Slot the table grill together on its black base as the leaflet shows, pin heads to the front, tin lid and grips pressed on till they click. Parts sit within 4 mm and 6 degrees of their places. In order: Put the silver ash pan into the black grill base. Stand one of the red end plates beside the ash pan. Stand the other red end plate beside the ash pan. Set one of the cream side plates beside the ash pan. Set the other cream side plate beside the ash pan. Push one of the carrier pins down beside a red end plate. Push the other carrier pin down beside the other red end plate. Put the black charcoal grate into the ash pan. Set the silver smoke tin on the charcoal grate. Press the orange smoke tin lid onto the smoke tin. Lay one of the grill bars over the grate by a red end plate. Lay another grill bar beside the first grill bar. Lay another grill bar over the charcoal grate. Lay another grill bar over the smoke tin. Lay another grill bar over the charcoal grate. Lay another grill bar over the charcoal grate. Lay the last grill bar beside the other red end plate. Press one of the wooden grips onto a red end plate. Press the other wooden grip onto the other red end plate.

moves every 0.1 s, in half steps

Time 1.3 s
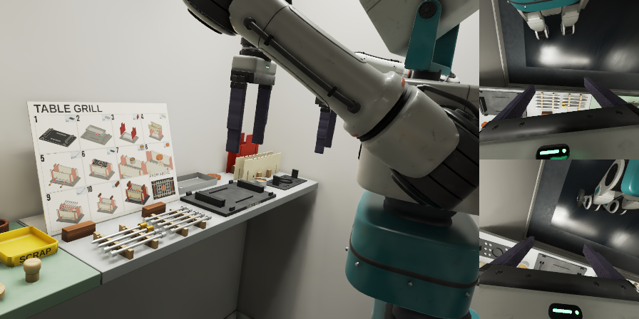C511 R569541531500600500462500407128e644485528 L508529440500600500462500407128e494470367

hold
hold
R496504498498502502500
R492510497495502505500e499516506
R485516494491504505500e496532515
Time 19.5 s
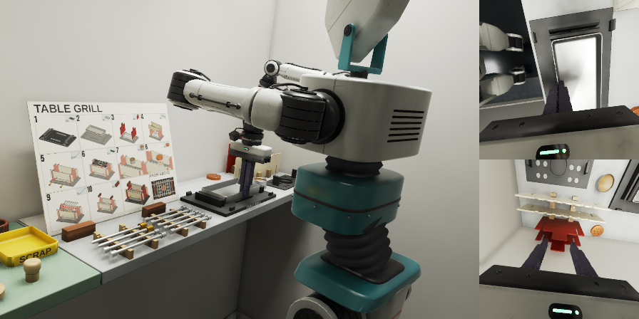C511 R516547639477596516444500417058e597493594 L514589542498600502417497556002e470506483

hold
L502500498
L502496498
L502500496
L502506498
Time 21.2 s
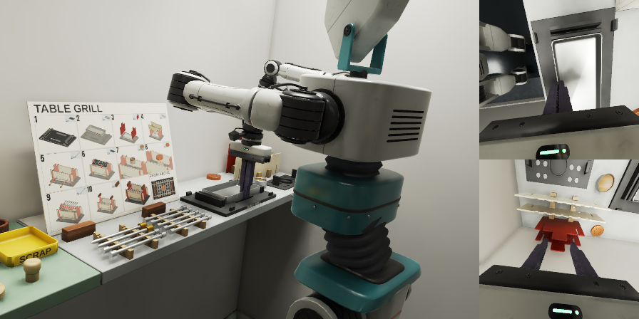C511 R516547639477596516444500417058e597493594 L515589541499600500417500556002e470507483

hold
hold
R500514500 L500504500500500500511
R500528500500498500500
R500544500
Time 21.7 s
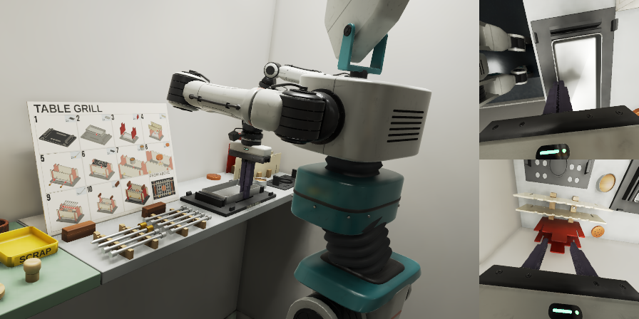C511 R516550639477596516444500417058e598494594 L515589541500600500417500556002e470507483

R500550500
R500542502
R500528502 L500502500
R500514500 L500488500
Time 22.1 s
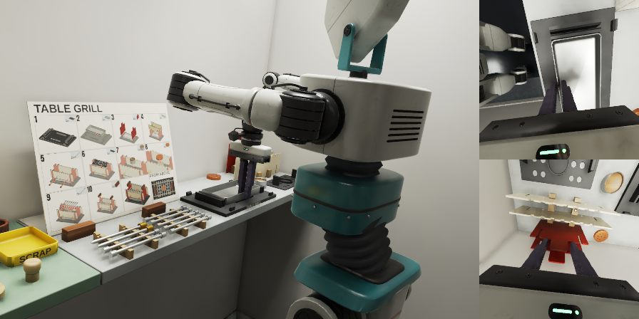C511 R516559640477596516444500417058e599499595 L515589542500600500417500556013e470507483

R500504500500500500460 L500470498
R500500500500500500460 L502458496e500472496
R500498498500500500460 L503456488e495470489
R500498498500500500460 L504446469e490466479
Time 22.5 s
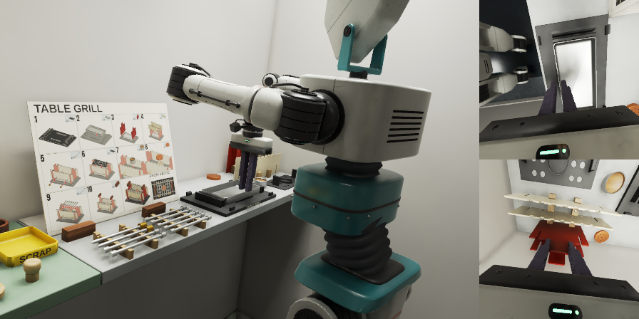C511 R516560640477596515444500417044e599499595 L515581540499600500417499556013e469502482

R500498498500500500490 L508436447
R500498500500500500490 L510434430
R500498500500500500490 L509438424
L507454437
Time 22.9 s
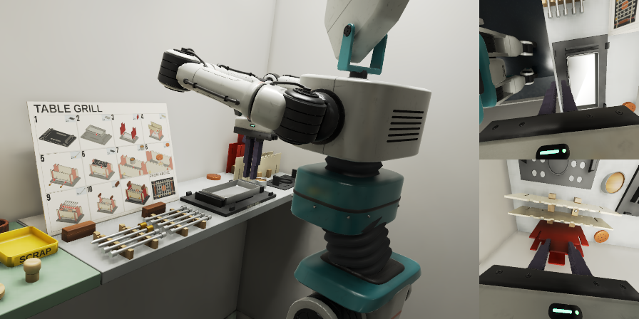C511 R516560640477596515444500417044e599499595 L517567527499600501417499556013e465494473

L503474457
L501490478
hold
hold
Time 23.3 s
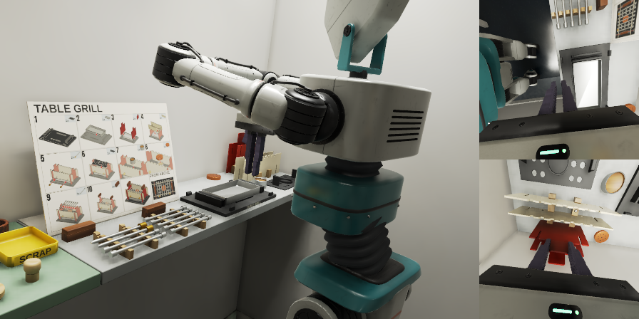C511 R516560640477596515444500417044e599499595 L517563521499600500417499556013e463492469

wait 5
R500496500
hold
hold
R502480498 L503492488
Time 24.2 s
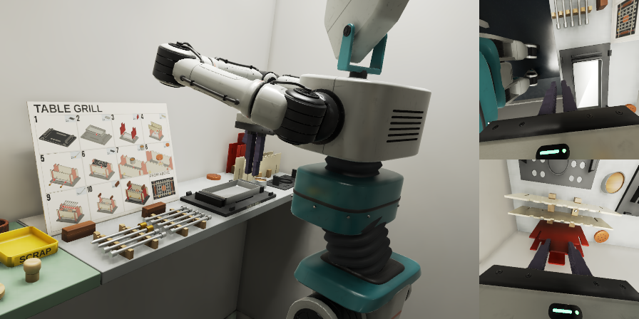C511 R516560640477596515444500417044e599499595 L517564521499600500417500556013e463492469

R502462498 L503484470
R500442496 L502474445
R495434491500496500500 L501464425e486476445
R484426468500486500500 L502458417e484472435
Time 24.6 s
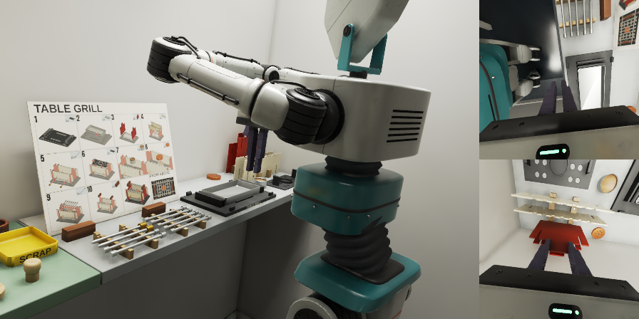C511 R516550639477596515445500416044e598495594 L518558511499600500417499556013e461489461

R471424445500476502500 L501460419e489478437
R463432428502470502500e491466489 L501470437
R462446418500466500500e488470487 L499482460
R462456416500462500500e486478487 L500490482
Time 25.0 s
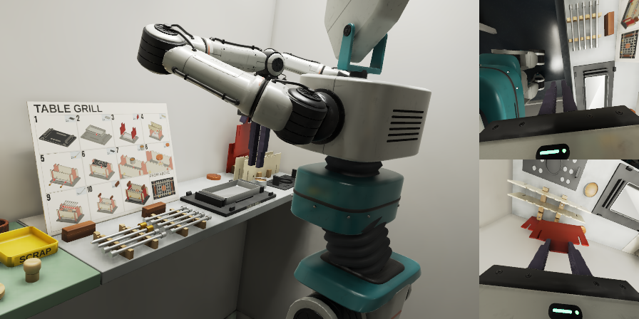C511 R509536624474596510465500406044e595488592 L518551497499600501417499556013e459485450

R466464415500462500500e487486489
R470474411500464502500e489488493
R475482410500464502500e491492495
R479490408500462500500e491496495
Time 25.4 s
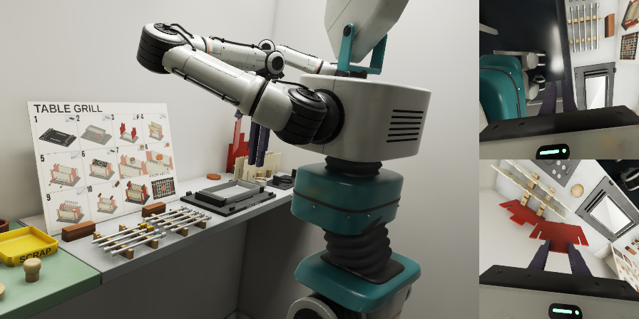C511 R502531605472596503492500400044e592486590 L518551497499600500417500556013e459485450

R481498406500462500500e489498495
R485506403498464500500e490502497
R488512401498464500500e488506497
R488516399500462500500e483508496
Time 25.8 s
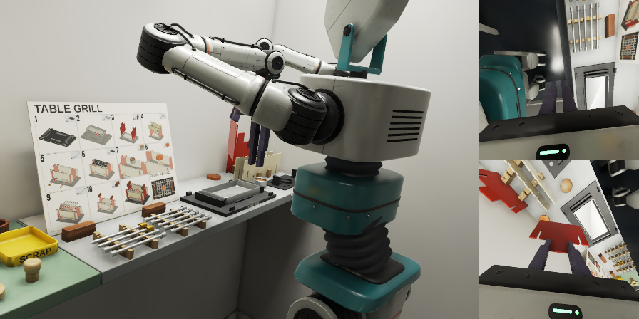C511 R499533584473596495520500402044e590486589 L518551497500600500417500556013e459485450

R486518395500462500500e479506492
R486518393500464500500e468504488 L500500498
R484518393500464500500e464506484
R482518395500464500500e458508481
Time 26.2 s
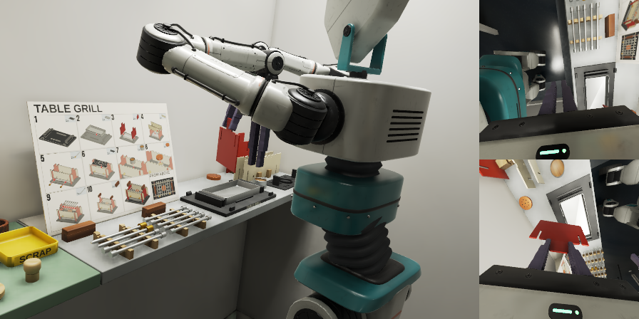C511 R495538561475596488547501412044e583488587 L518551497500600500417500556013e459485450

R482520397498464500500e455508477
R482524399498464500500e453510473
R483524403500464500500e450512470
R483522405500464500500e450514468
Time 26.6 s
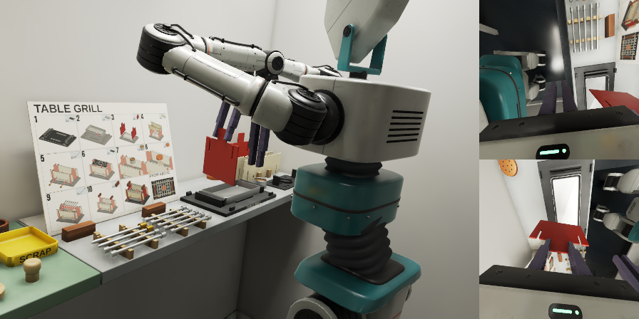C511 R491544539480596481570500428044e573490581 L518551497499600500417500556013e459485450

R484522413500466500500e452512465
R488516435500474500500e465510472
R493508459500484502500e480504482
R498502480498492502500
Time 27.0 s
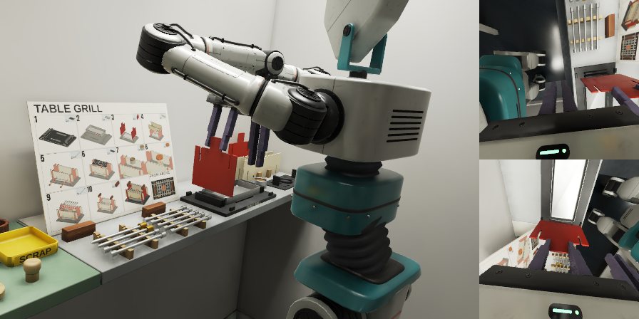C511 R488548524484596478582501443044e565493575 L518551496500600500417500556013e459485450

R499498492500496500500
hold
R500494500500500500500
hold
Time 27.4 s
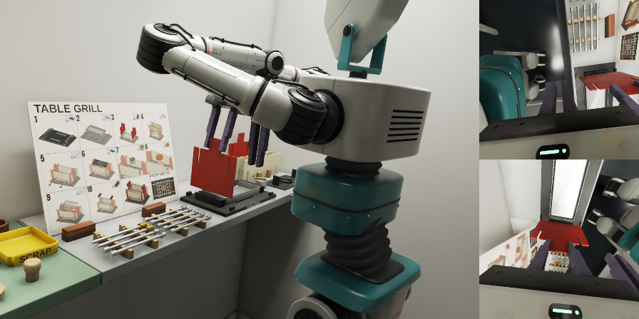C511 R488548523485596478584501445044e564493574 L518551497500600500417500556013e459485450

R502496500
hold
hold
hold
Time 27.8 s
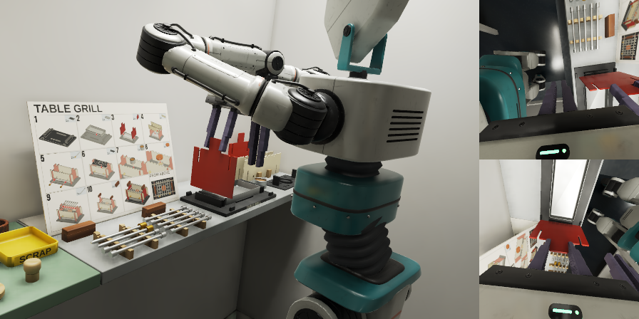C511 R488549523485596477583500445044e564493574 L518551497500600500417500556013e459485450

R502504500
R502512500500502500500
R500516500
R500516500
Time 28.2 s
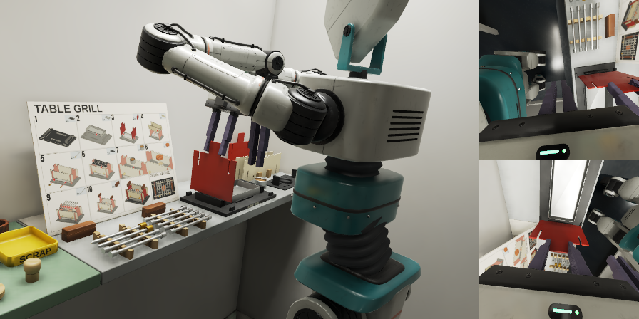C511 R488552523484596478583500444044e564494575 L518551497500600500417500556013e459485450

R502518500
R502520500
R500516500
R500512500
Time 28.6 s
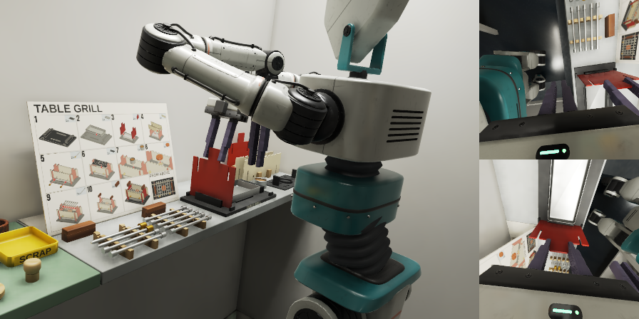C511 R488557523484596478583500444044e564497575 L518551497500600500417500556013e459485450

hold
hold
hold
R500500500500500500513
hold
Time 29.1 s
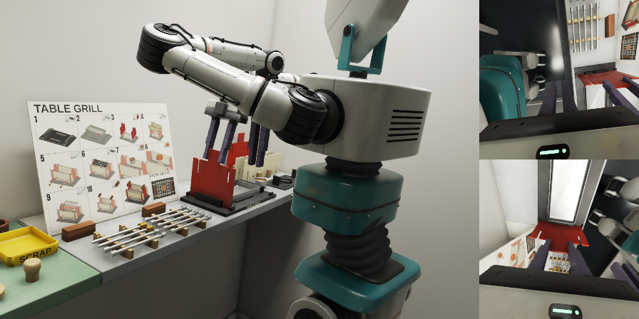C511 R488557523485596477583500444044e564498575 L518551497499600500417500556013e459485450

hold
hold
hold
hold
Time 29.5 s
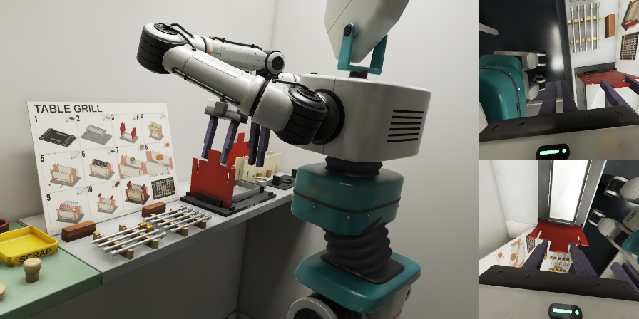C511 R488557523484596477583500444057e564497575 L518551497499600500417500556013e459485450

R500492500
R500478500
R500464502
R500456504e504474496
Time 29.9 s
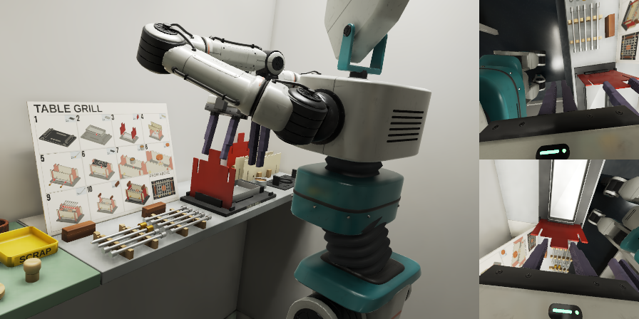C511 R488553523484596477583500444057e564496575 L518551497499600500417500556013e459485450

R504456520500508500500e513472505
R507462545498518500500e526480519
R510464571498526500500e542480529
R512462589498534500500e548484533
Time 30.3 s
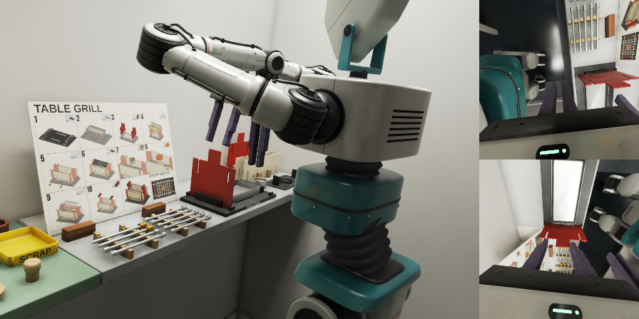C511 R489544532481596479576500435057e569490578 L518551496500600500417500556013e459485450

R513462595498536502500e552486534
R513466597498538502500
R511470597498538502500
R511478597498536502500
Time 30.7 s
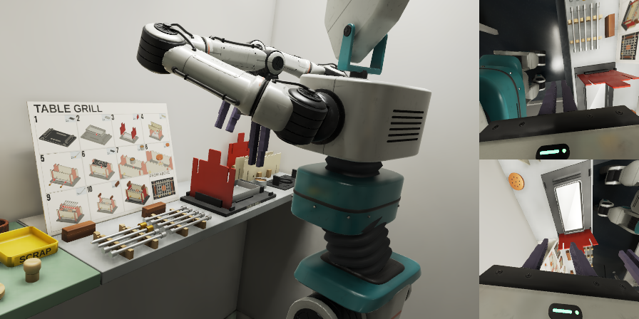C511 R492536554474595483554500416057e580488585 L518551497499600500417500556013e459485450

R512488599500536500500
R512500601500538500500e538500518
R512510599500538502500e538502518
R512516601500536502500e534506516
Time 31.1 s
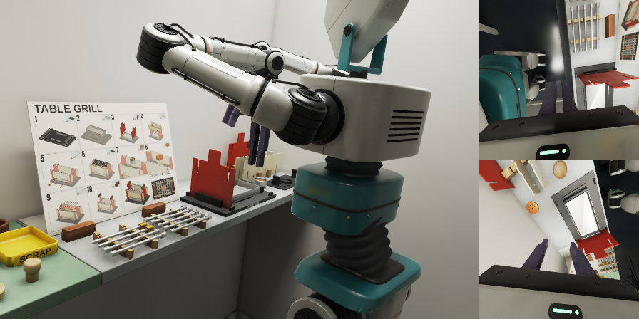C511 R495536575469595491529500404057e588488589 L518551496500600500417500556013e459485450

R512518601500536502500
R514518603500538502500
R516518603500538502500
R516516603500538504500
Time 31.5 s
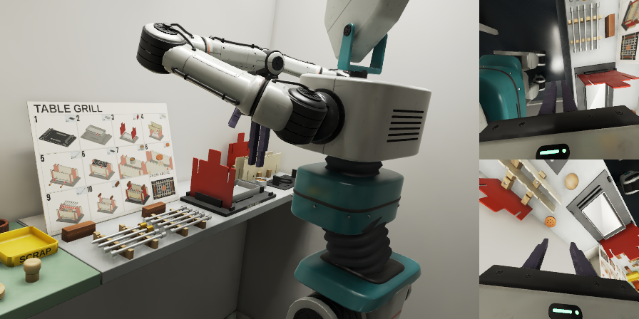C511 R498540598467594499501499400057e594491592 L518551497499600500417500556013e459485450

R516514603502536504500
R518512603502536502500e508504503
R520514602500538502500e504502502
R520514602502538504500e500506502
